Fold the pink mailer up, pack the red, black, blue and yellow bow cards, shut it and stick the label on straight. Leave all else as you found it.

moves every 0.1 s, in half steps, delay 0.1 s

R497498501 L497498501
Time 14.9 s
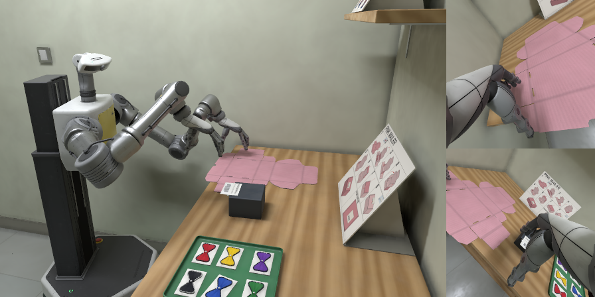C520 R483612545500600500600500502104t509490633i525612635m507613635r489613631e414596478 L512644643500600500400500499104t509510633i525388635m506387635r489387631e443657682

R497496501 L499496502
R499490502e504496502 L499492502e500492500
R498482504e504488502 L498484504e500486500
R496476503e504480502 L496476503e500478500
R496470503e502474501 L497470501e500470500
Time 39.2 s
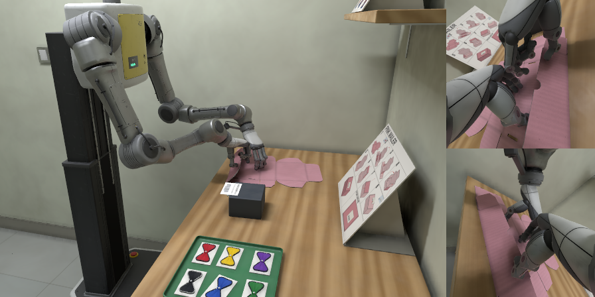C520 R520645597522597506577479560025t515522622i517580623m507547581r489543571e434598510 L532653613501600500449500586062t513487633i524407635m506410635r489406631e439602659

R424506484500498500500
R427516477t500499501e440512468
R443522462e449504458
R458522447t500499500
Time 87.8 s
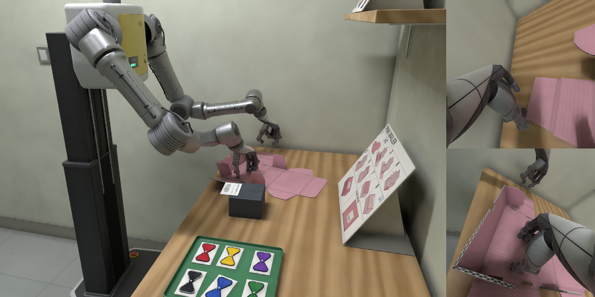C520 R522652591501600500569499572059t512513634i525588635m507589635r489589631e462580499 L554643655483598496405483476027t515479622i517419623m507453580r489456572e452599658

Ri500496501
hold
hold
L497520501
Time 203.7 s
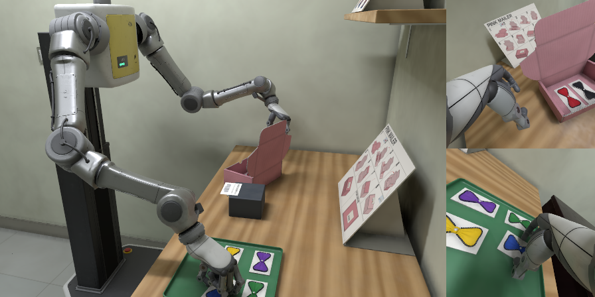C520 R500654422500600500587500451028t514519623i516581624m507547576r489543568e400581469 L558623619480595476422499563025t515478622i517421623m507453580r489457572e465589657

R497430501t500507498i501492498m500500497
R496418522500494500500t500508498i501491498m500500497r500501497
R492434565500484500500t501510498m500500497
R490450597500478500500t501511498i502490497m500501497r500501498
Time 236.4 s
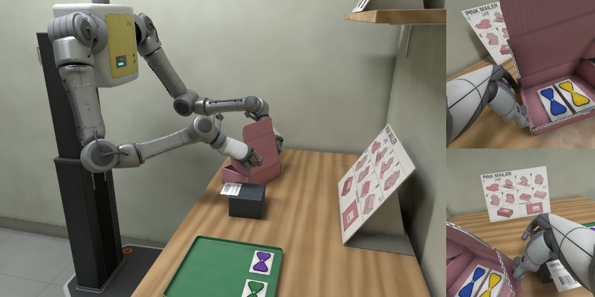C520 R527624549542573553578500438028t515520622i517580623m507547580r489544572e405600504 L548640601478593472422500562018t516474619i518427620m507453578r489457570e458593657

R519502540518502486500i500499500
R525508536514502489500t500507501i501493498m500500497r500500498
R529508531508500493500t500512500i502485496m500500496r500500497
R526508525504502495500t500513500i502484495r500500497
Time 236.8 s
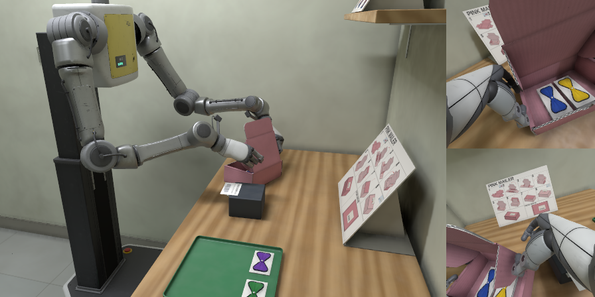C520 R530623554547564561579501438014t517530619i518572621m507547578r489544570e404601509 L548640602478593472422500562018t516474619i518427620m507453578r489457570e458593657

R518504513t501516498i503483495m500500497r500500497
R510502502t500514497i502489497m500500497r500500497
R506502496t501516496i502488497m500500497r500500497
R506500496t500511498i501491499m500500497r500500497
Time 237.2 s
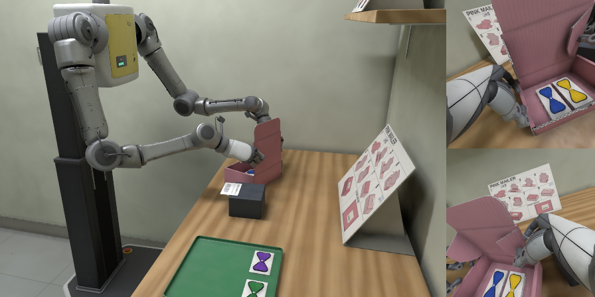C520 R532624556549563561578500437000t519542619i520560619m507547574r490544566e406601512 L548640601478594472422500562018t516474619i518427620m507453578r489457570e458593657

R504500495500500500500t499505500i500496501m500500497r500501497
R505500498t499502500i500498501m500500497r500501497
R507502499t499501500i500500501m500500497r500501497
R507502499t499505499i500496500m500501498
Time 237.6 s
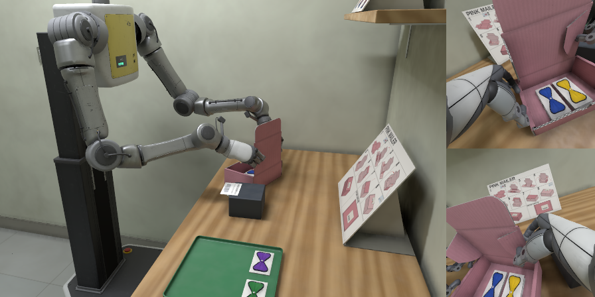C520 R533624555549563561578500437000t518541620i520560621m507547570r489545562e406601511 L548640601478594472422500562018t516474619i518427620m507453578r489457570e458593657

R505502498t500510497i501492497r499501499
R505502498t500513495i502489494m500502499r499502499
R506502501t501518492i503484491
Rt501519491i503484490
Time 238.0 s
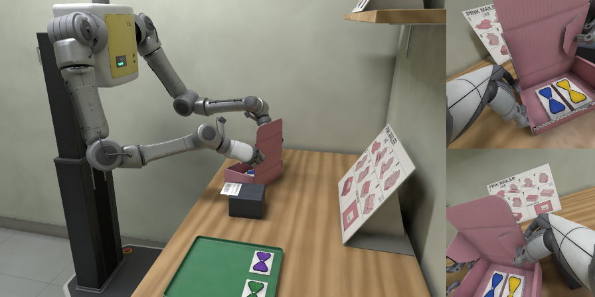C520 R533624555549563561578500437000t518542621i520559622m507549568r489547560e407601511 L548640601478594472422500562018t516474619i518427620m507453578r489457570e458593657

R505502503t501520491i503482490
Rt501518492i502484491
R504502500497500501500t501513495i501488494
R503502499t500509497i500493497
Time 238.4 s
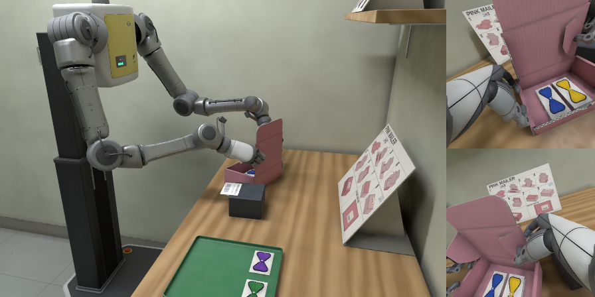C520 R533624555549563560578500437000t518542621i520559622m507549568r489547560e407601511 L548640601478594472422500562018t516474619i518427620m507453578r489457570e458593657

R501502498497500501500t500503499i500497499
R497502496t500500499i501500500
R494500495i501500500
R489500490t500501500
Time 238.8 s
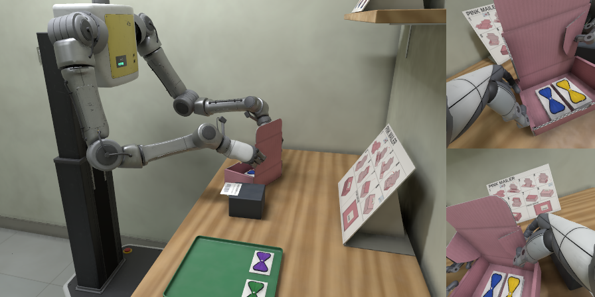C520 R533624554548564560578500437000t518540621i520560623m507549568r489547560e406601511 L548640601478593472422500562018t516474619i518427620m507453578r489457570e458593657

R486498482t500501500
R484500477t500500499i500500499
R486500474t499496499i500504498m500500501
R490500473t498490500i498511499m500499505r500498505
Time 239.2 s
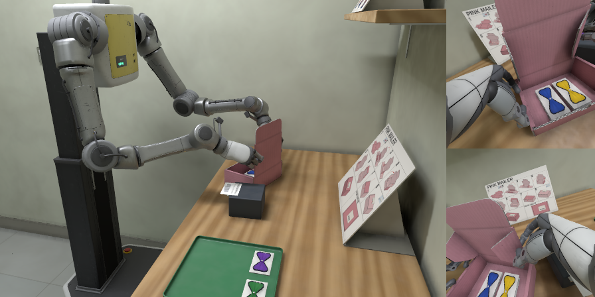C520 R530624550548564560578500437002t518538621i520562622m507549568r489547560e403601508 L548640601478594472422500562018t516474619i518427620m507453578r489457570e458593657

R495502482t498488501i498512501m500498508r500499505
Rt499493501i498508502m500498508r500499506
Rm500500506r501499505
R502500501r501499505
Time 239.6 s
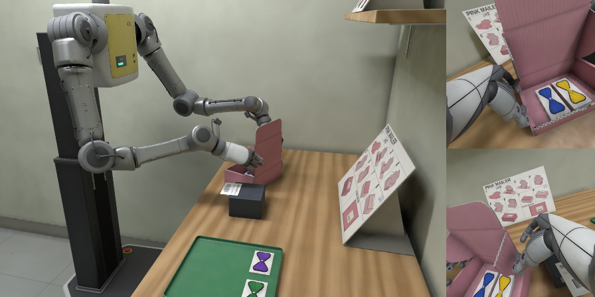C520 R529624548548564560578500437016t516528622i518574623m507547578r489545568e402601506 L548640601478593472422500562018t516474619i518427620m507453578r489457570e458593657

Ri499500500m500500502r500499504
Rr500499502
hold
R495492491494500504500
R479474475484500510500e502486457
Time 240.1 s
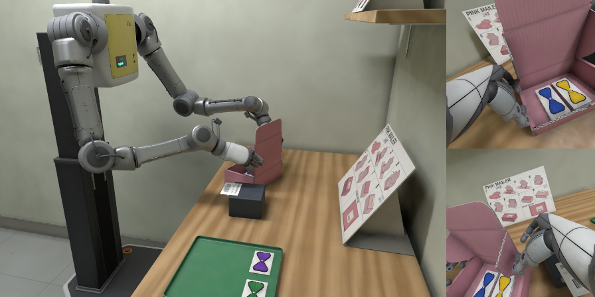C520 R529624548548564560578500437016t516528622i517574623m507547580r489543571e402600505 L548640601478593472422500562018t516474619i518427620m507453578r489457570e458593657

R469452463474502514500e509478442
R470432470468502516500e526476450
R480420486467502518500e547478467
R487414499469502519500e566478482
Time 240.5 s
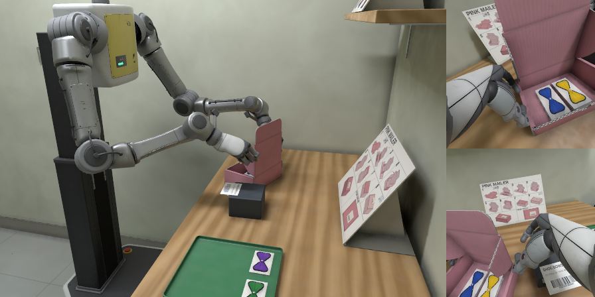C520 R523614541543578546577495436016t516528622i517574623m507547580r489543571e407596496 L548640601478594472422500562018t516474619i518427620m507453578r489457570e458593657

R497414507469502519500i500499500e583474497
R508418517467502518500t500503500i501496499m500500499r500500499e601470512
R522424528467502520500t500500501i500499500m500500501r500500501e614466529
R538434542467502520500t500500501r500500501e626458546
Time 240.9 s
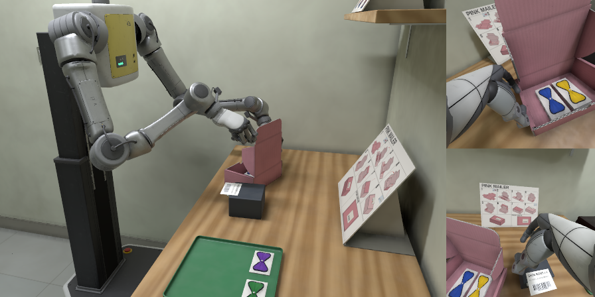C520 R522597542533590527577490436014t516529622i518571623m507547579r489543571e425591498 L548640601478594472422500562018t516474619i518427620m507453578r489457570e458593657

R551444552467502518500
R556460559467502518500
R561476564467502518500
R563492567467502518500
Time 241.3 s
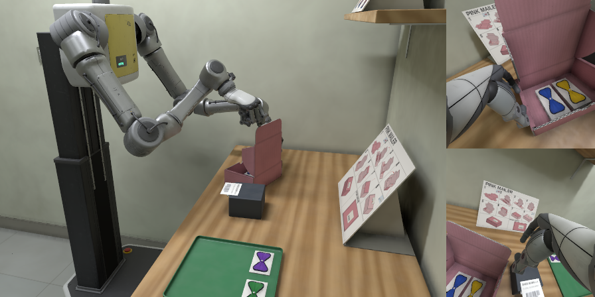C520 R531588552522598504577486438015t516528623i518572623m507547580r489543572e449581511 L548640601478594472422500562018t516474619i518427620m507453578r489457570e457593657

R554502559474502514500t500501499e573448570
R530502534486502507500
hold
hold
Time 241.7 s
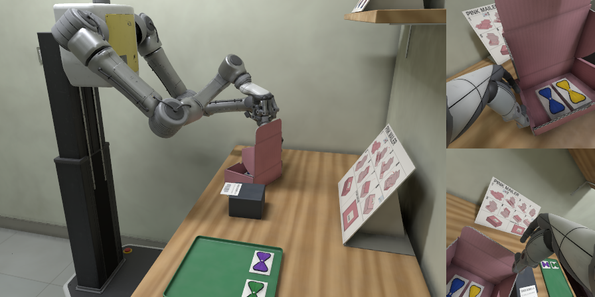C520 R540587561514598489577482439014t516529622i518572623m507547581r489543572e458574521 L548640601478593472422500562018t516474619i518427620m507453578r489457570e457593657

hold
R503502499
R502504501i500499500
R501520503
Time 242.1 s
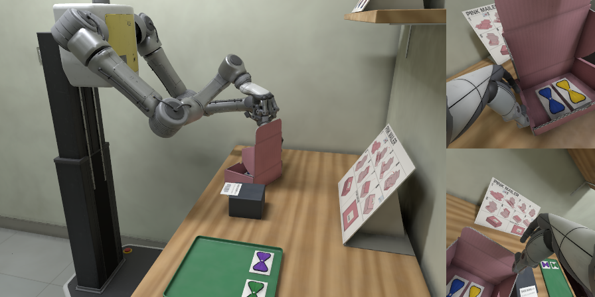C520 R540588561514598489577482439014t516529622i518572623m507547581r489543572e458574521 L548640601478593472422500562018t516474619i518427620m507453578r489457570e457593657

R499540502t500505499i501494498m500500498r500500498
R499548502t500502500i500498500m499500500r500500499
R500542500t500504501i500496501
R501528498t500503501i500497501r500500501
